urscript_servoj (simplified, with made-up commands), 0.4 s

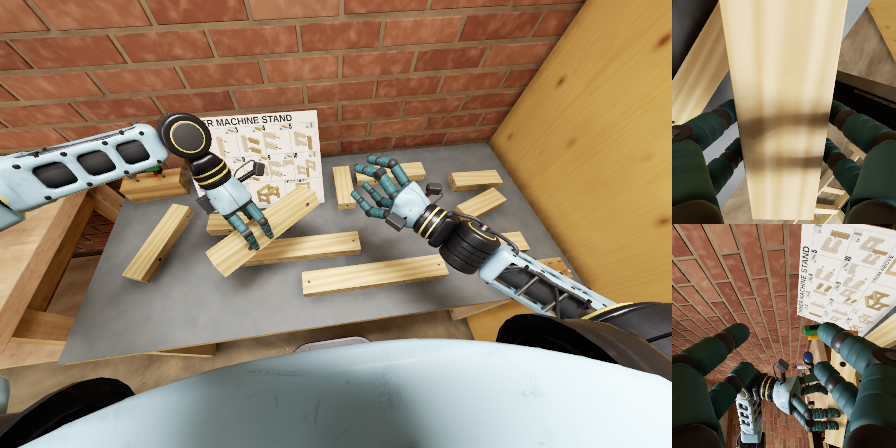R joints -23 57 -13 144 -14 -13 -120, 426 -108 1095, 78 62 -4, -9 4 -100, 52, tips 19 -34 131, 19 34 131, -19 34 131, -19 -34 131. L joints 90 49 -98 107 111 -81 92, 387 135 1003, -32 -23 -92, -73 -56 39, 56, tips 19 35 130, 19 -37 131, -19 -37 131, -19 35 131. Torso joints 765. Base. Camera 120 -9 1449, 51 -7 -86, -13 -99 0
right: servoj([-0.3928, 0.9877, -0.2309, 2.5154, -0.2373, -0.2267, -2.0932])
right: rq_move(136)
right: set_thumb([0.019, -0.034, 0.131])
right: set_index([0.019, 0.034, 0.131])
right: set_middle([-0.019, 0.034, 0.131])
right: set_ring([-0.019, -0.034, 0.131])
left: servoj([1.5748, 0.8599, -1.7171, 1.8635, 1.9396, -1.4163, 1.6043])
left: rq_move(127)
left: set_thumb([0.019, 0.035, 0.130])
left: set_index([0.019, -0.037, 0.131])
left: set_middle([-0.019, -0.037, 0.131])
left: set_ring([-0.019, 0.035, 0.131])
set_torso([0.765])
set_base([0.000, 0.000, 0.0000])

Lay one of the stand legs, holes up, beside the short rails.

right: servoj([-0.0101, 0.7809, -0.8168, 2.4997, -0.2367, -0.6783, -2.3600])
right: rq_move(131)
right: set_thumb([0.019, -0.035, 0.131])
right: set_index([0.019, 0.035, 0.131])
right: set_middle([-0.019, 0.035, 0.131])
right: set_ring([-0.019, -0.035, 0.131])
left: servoj([1.5754, 0.8631, -1.7155, 1.8659, 1.9408, -1.4153, 1.6029])
left: rq_move(161)
left: set_thumb([0.019, 0.014, 0.125])
left: set_index([0.019, -0.003, 0.121])
left: set_middle([-0.019, -0.003, 0.121])
left: set_ring([-0.019, 0.003, 0.121])
set_base([0.000, 0.000, -0.0001])
